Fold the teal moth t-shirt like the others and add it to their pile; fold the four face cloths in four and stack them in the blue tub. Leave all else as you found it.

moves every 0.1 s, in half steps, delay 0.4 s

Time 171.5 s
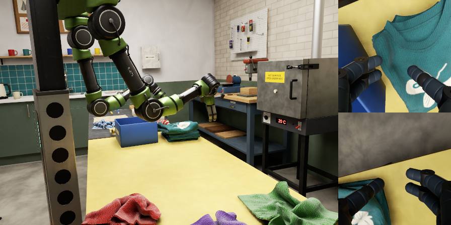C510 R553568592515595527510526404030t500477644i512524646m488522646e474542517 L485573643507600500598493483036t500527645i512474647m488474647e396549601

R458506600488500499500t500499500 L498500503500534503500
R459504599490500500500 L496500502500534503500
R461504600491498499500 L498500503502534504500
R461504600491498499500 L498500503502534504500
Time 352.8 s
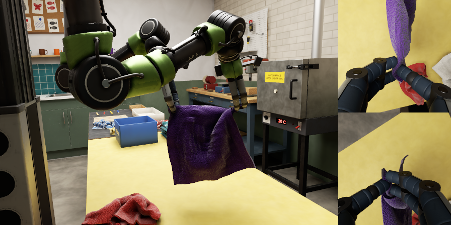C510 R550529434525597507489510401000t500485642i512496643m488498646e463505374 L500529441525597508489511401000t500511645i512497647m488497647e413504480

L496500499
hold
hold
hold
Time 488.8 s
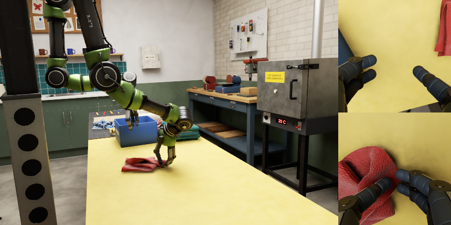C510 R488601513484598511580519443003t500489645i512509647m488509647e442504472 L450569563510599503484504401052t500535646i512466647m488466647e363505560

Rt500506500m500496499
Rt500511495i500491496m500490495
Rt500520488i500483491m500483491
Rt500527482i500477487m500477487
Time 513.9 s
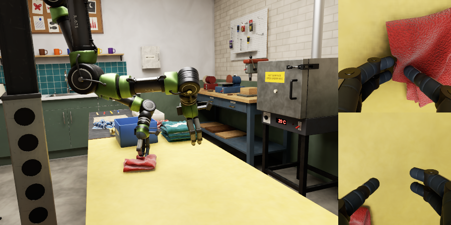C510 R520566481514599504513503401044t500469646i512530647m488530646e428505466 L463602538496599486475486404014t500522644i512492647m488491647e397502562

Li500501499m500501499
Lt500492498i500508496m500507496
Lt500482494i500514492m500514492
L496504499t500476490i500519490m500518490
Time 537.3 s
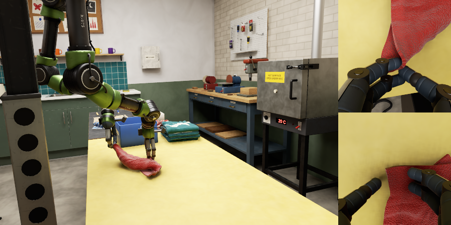C510 R471601539500600500529500404038t500472645i512527647m488527647e426505464 L428585536507600502498502400000t500514642i512501645m488509641e345501568

hold
R498506499
R498506499
hold
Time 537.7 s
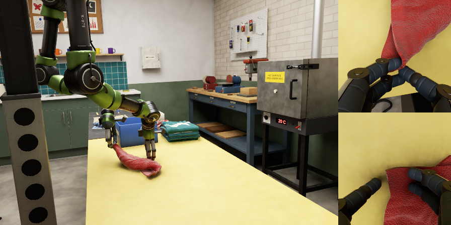C510 R471602539500600500529500404038t500472645i512527647m488527647e426505464 L428585536507600502498502400000t500514642i512501645m488509641e345501568

hold
Rt500504500i500496500m500496500
Rt500505500i500495500m500495500
Rt500505500
Rt500505500i500495500m500496500
Rt500505500i500495500m500496500
Rt500505500i500495500m500496500
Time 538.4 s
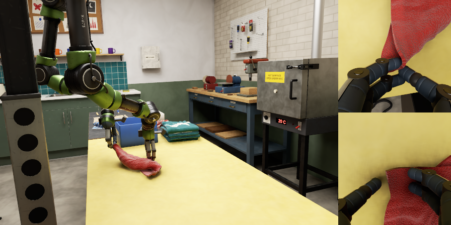C510 R471602539500600499529499404036t500474645i512526647m488527646e427505465 L428585536507600502498502400000t500514642i512501645m488509641e345501568

Rt500505500i500495500
Rt500505500i500495500m500496501
Rt500505500i500495500
Rt500505500i500495500m500496501
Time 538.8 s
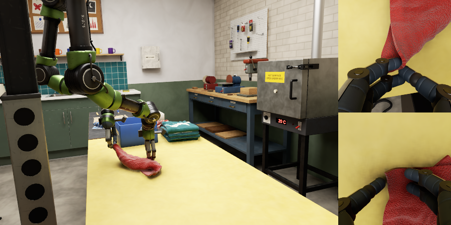C510 R471602539500600499529499404027t500479645i512522646m488524646e427505465 L428585536507600502498502400000t500514642i512501645m488509641e345501568

Rt500505500i500495500m500496500
Rt500505500i500495500m500495500
Rt500505500i500495500
Rt500505500i500495500m500496500
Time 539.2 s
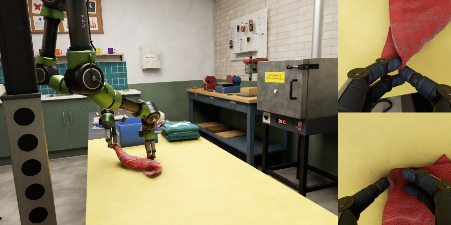C510 R471602539500600499529499404017t500485645i512517646m488520646e427505465 L428585536507600502498502400000t500514642i512501645m488509641e345501568

Rt500505500i500495500m500496501
Rt500505500i500494500
Rt500506499i500499499m500496500
Rt500504499m500495500
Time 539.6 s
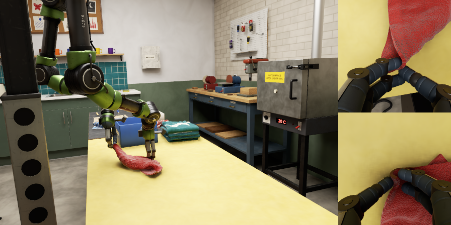C510 R471602539500600499529499404007t500490646i512513647m488516646e427505465 L428585536507600502498502400000t500514642i512501645m488509641e345501568

Rt500502499m500494500
Rt500503498i500497499m500499499
Rt500512494i500490497m500492497
Rt500522488i500483493m500486493
Rt500527483i500479490m500481491
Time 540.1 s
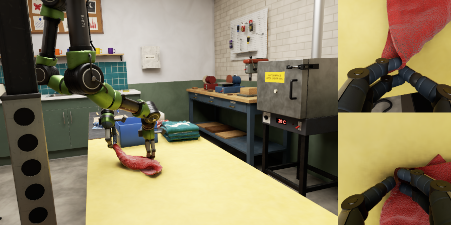C510 R471602539500600500529500404002t500494646i512513647m488513647e427505465 L428585536507600502498502400000t500514642i512501645m488509641e345501568

hold
Rt500522485
hold
hold
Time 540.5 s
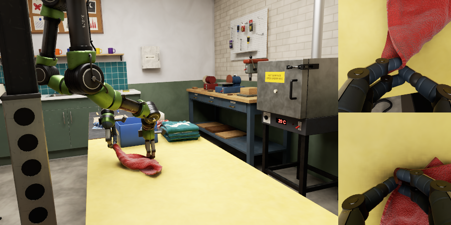C510 R471602539500600500529500404000t500499644i512511646m488510645e427505465 L428585536507600502498502400000t500514642i512501645m488509641e345501568

R503490499501502498500t500521486 L502494501
R507476500501506498500 L503488502
R515456503502512497500 L507478505
R518438505502516494500 L511472505501498498500
R522428508502516494500 L513468506
R521426505502516494500 L513464509501500498500
R523426506503518492500 L514462512502502497500
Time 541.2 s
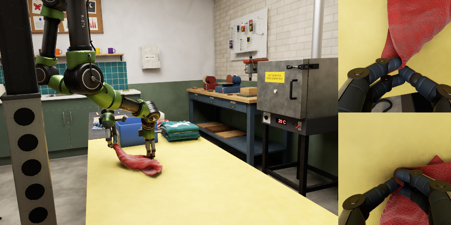C510 R471601539501600500528500404000t500499643i512510646m488510645e426505464 L428584536507600502498502400000t500514642i512501645m488509641e345501568

R524426504503518492500 L516458516502504494500
R524428504505518493500 L515454517502504494500
R524426504505518493500 L515452520503504495500
R522426503505520493500 L517450521502504497500
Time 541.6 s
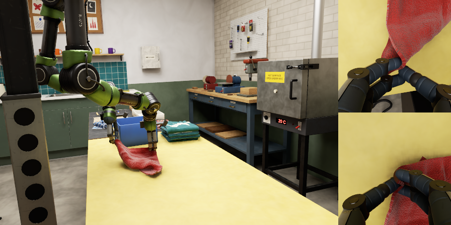C510 R476588540504600501518500402000t500499643i512510646m488510645e423505460 L431578537507600502499502400000t500514642i512501645m488509641e344501567

R523426501503520492500 L516450523503506495500
R523428501503518492500 L517450521
R524428504505518493500 L517448521503506495500
R523428506505516493500 L520446521503504495500
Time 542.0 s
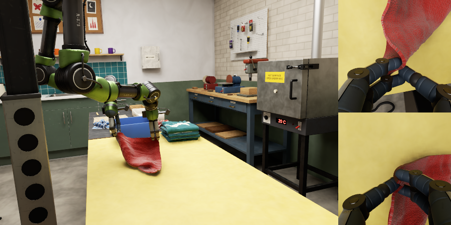C510 R480576541508600503507502400000t500499643i512510646m488510645e420505458 L434571541511599503496504400000t500514642i512501645m488509641e344501565

R523426509503514492500 L518442522502504494500
R524426511503508492500 L520438521502502494500
R524428514503504492500 L519434518502502494500
R523428516502500494500t500521487 L522432518503500495500
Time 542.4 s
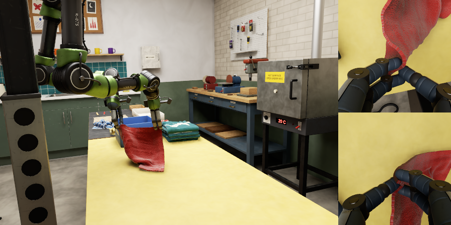C510 R484565541512599504498504400000t500499643i512510646m488510645e420504457 L436563544513599504494505400000t500514642i512501645m488509641e344501564

R523428516502500494500 L522430518503500495500
R523428516502500494500 L522430518502500494500
R523430516502500494500 L520430516502500494500
R520436514502500494500 L520434514502500494500
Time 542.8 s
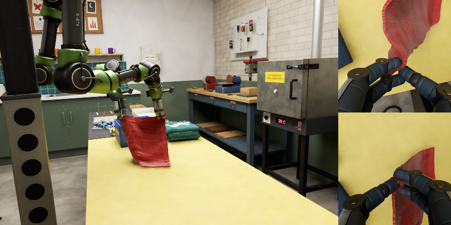C510 R488553543517598505492507401000t500499643i512510646m488510645e421505458 L440553548517598505492506401000t500514642i512501645m488509641e346501562

R518440513502500494500 L518442513
R513454509 L513454509502500497500
R512464508501500496500 L510466507502500497500
R505480503 L505480503
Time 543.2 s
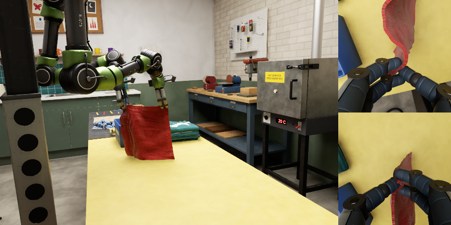C510 R493539547521598506492508401000t500500643i512510646m488510645e425505463 L444540551520598506492508401000t500514642i512501645m488509641e351503561

hold
L498496499
hold
R498498499
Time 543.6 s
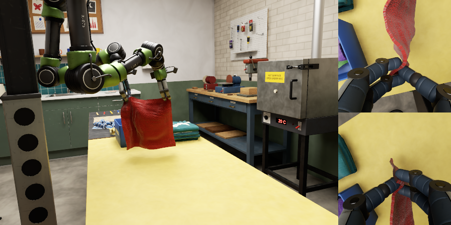C510 R496532548523597507493509401000t500500643i512510646m488510645e427505465 L447532553523597507492509401000t500514642i512501645m488509641e354503561

hold
hold
hold
hold
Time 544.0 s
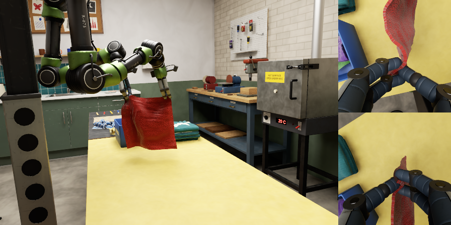C510 R496531549524597507493509401000t500500643i512510646m488510645e427505465 L447531553523597507492509401000t500514642i512501645m488509641e354504561

hold
hold
hold
hold
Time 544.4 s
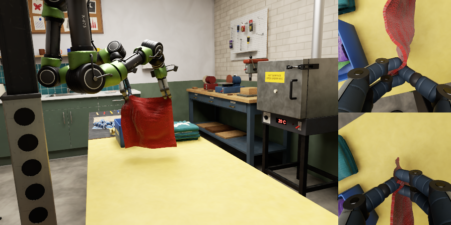C510 R496531549524597507493509401000t500500643i512510646m488510645e427505465 L447531553523597507492509401000t500514642i512501645m488509641e355504561

hold
hold
hold
hold
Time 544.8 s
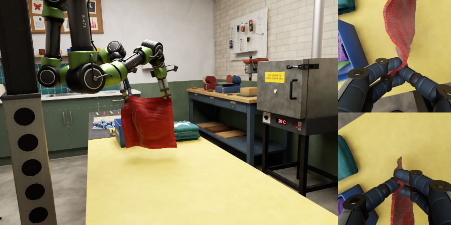C510 R496531549524597507493509401000t500500643i512510646m488510645e427505466 L447531553523597507492509401000t500514642i512501645m488509641e355504561

hold
hold
hold
hold
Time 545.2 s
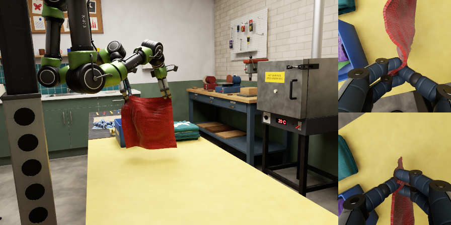C510 R496531549524597507493509401000t500500643i512510646m488510645e427505466 L447531553523597507492509401000t500514642i512501645m488509641e355504561

hold
hold
hold
hold
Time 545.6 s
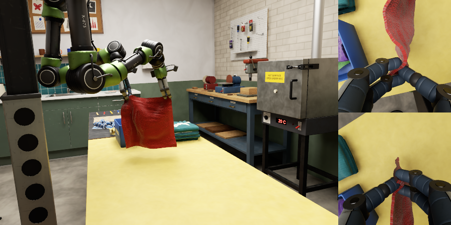C510 R496531549524597507493509401000t500500643i512510646m488510645e427505465 L447531553523597507492509401000t500514642i512501645m488509641e355504561

hold
hold
hold
hold
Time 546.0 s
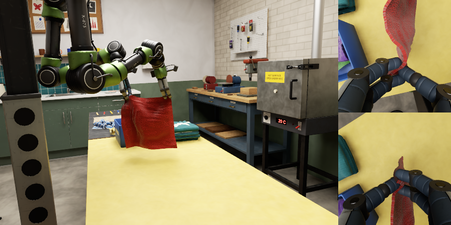C510 R496531549524597507493509401000t500500643i512510646m488510645e427505465 L447531553523597507492509401000t500514642i512501645m488509641e355504561

hold
hold
hold
hold
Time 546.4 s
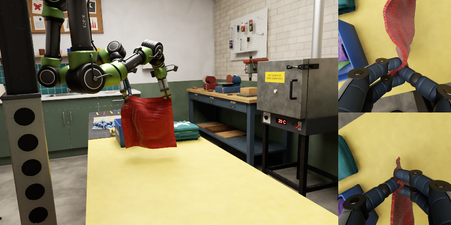C510 R496531549524597507493509401000t500500643i512510646m488510645e427505465 L447531553523597507492509401000t500514642i512501645m488509641e355504561

hold
hold
hold
R501512498 L494512498
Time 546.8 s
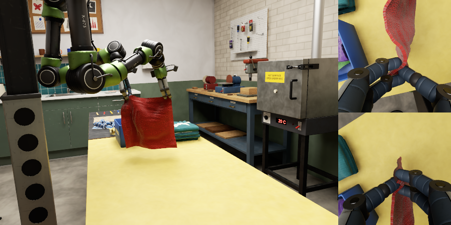C510 R496531549524597507493509401000t500500643i512510646m488510645e427505465 L447531553523597507492509401000t500514642i512501645m488509641e355504561

R505528496 L488528496
R509544484501500503500 L486544485499500502500
R506552470499500504500 L485552473498500503500
R503554453498500506500 L487554455497500505500
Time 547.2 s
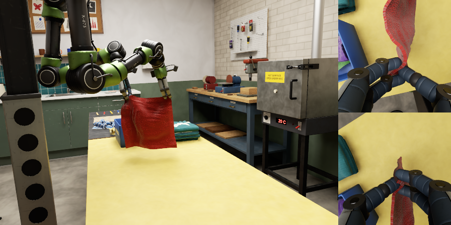C510 R496532549524597507493509401000t500500643i512510646m488510645e427505465 L447532553523597507492509401000t500514642i512501645m488509641e354503561

R498552443497500508500 L490550444498500506500
R496546436498500506500 L491548435500500507500
R492544434501500506500 L492544434500500507500
R492544434502500504500 L493544432501500506500
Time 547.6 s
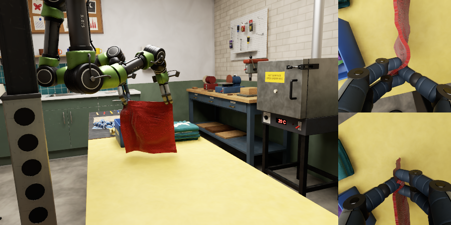C510 R497540545521597506492508401000t500500643i512510646m488510645e425505463 L445540550521598506492508401000t500514642i512501645m488509641e351503562

R493544432504500505500 L493542432502498504500
R492544431504500505500 L493542432502498504500
R493542432504500505500 L493542432502498504500
R492542434502500504500 L492544434502500504500
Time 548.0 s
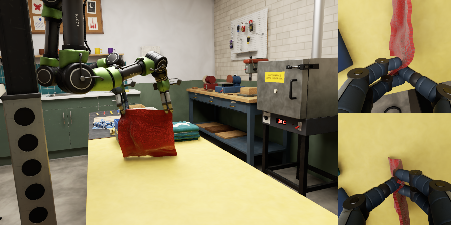C510 R497548534518598507492508401000t500500643i512510646m488510645e419505459 L444548539517598507492508401000t500514642i512501645m488509641e352503566

R494544435502500504500 L492546434502500504500
R494546435502500504500 L493546437502500504500
R493550437502500504500 L493548437502500504500
R494550438502498504500 L492548438502500504500
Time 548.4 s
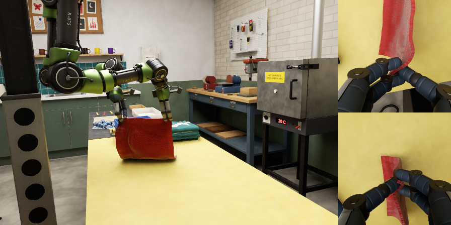C510 R495555523515599509492510401000t500500643i512510646m488510645e411503457 L443556527514599509493510401000t500514642i512501645m488509641e355503568

R492550438502498504500 L494548438502500504500
R493548439502500504500 L494550438502500504500
R493548439502500504500 L494550438502500504500
R493550439502500504500 L493550439
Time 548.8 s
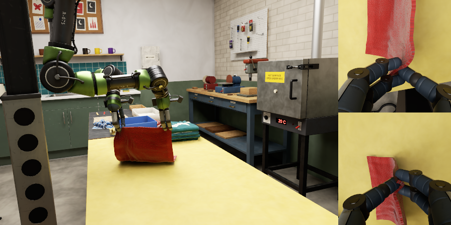C510 R495564512512599511492512401000t500500643i512510646m488510645e406502458 L442564517512599511493512401000t500514642i512501645m488509641e361504569

R493552439 L493550439
R495552441 L494552442499500502500
R494552442499500502500 L493552444
R495548448 L495548448499500502500
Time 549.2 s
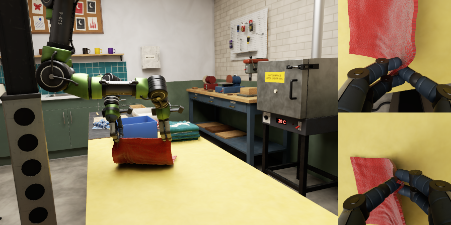C510 R494571503510599512493513401000t500500643i512510646m488510645e404502461 L442571507509599513492514401000t500514642i512501645m488509641e366505567

R496544453 L493544454
R496534463499500502500 L496534463499500502500
R495526472 L495524472
R496514485 L496514485
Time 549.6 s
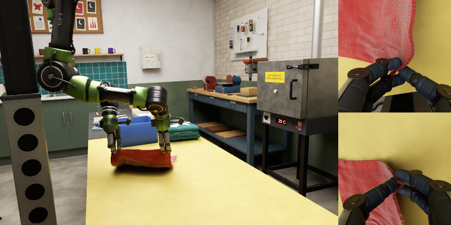C510 R493581492509599513492514401000t500500643i512510646m488510645e404502466 L441581496508599513492514401000t500514642i512501645m488509641e374505562

L497506493
R498500499
hold
hold
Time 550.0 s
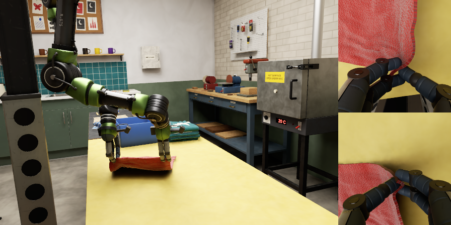C510 R492586487508599513492513401000t500500643i512510646m488510645e406503468 L440586491507599513492514401000t500514642i512501645m488509641e377505559

hold
hold
hold
L498500503
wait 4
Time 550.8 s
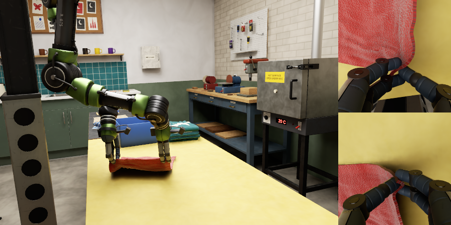C510 R492587486508599512492513401000t500500643i512510646m488510645e406503468 L440587491507599513492513401000t500514642i512501645m488509641e377505558

R499496509 L499496509
R500494517497500501500 L500494517497498501500
R503490531494500501500 L501490530494498501500
R503486541493498500500 L502486540493498500500
R504484547493498500500 L500486546493498500500
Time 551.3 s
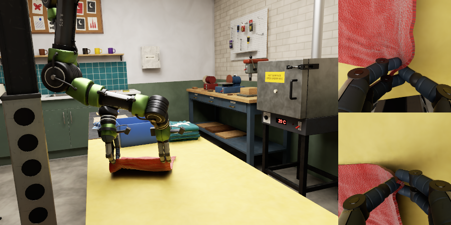C510 R492587486508599512492513401000t500500643i512510646m488510645e406503468 L440587491507599513492513401000t500514642i512501645m488509641e377505558

R504484547493498500500 L501484547493498500500
R504486547494500501500 L501486547493500500500
R506486548494500501500 L501486547493500500500
R506486548494500501500 L501488547494500501500
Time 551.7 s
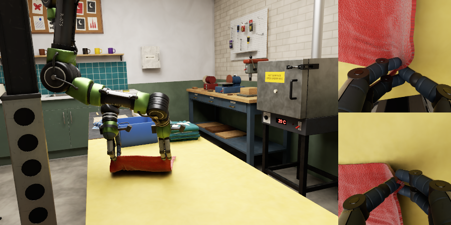C510 R493585491507599509493510401000t500500643i512510646m488510645e406503466 L441585496507599510493510401000t500514642i512501645m488509641e374505561

R505486549493498500500 L501488547493498500500
R505492549491498499500 L502492550492498502500
R505496549490500500500 L502496550490498500500
R505502549488500499500 L502502550487500501500
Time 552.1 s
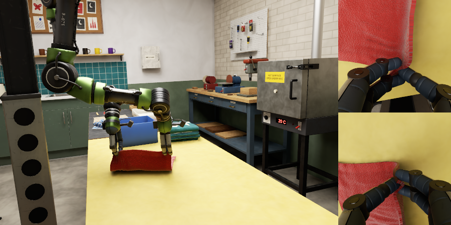C510 R494583499507600505493506400000t500500643i512510646m488510645e408503463 L441583504507600505493505400000t500514642i512501645m488509641e369505565

R503506548487500501500 L503508548487500501500
R503508548487500501500 L503510548486500500500
R503510548487500501500 L503512548487500501500
R503512548486502500500 L503514548486500500500
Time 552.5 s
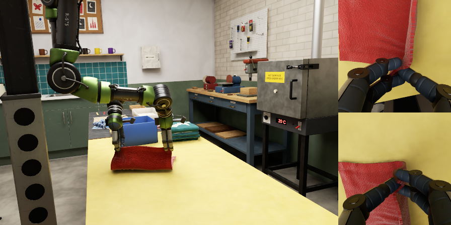C510 R495582508507600499494499400000t500500643i512510646m488510645e413504460 L442582513506600499494499400000t500514642i512501645m488509641e363505567

R501514547484500501500 L504516547486502500500
R503518546486500503500 L503520546487500501500
R502520543486500503500 L502520543486500503500
R503524541486500503500 L502524543488500504500
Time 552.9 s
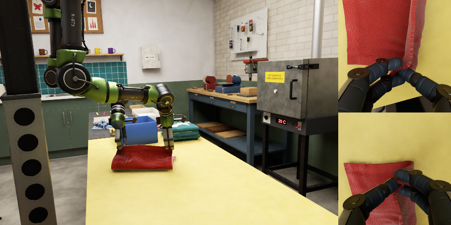C510 R496584516506599490494491401000t500500643i512510646m488510645e420505462 L443584521506599490494490401000t500514642i512501645m488509641e361504565

R502526540488500504500 L502526540488500504500
R502530540488500504500 L500530539488500504500
R500530539488500504500 L500532539488500504500
R501530537488500504500 L500532539488500504500
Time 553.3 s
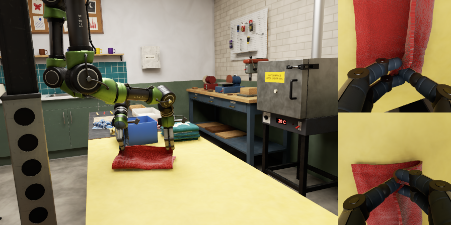C510 R497587524505598482494482402000t500500643i512510646m488510645e427505466 L443587529505598482494482402000t500514642i512501645m488509641e361505563

R501530534488500504500 L501532537488500504500
R500530532489500502500 L500532532489500502500
R501528527490500500500 L500528524492498502500
R499524519 L499524519494498501500
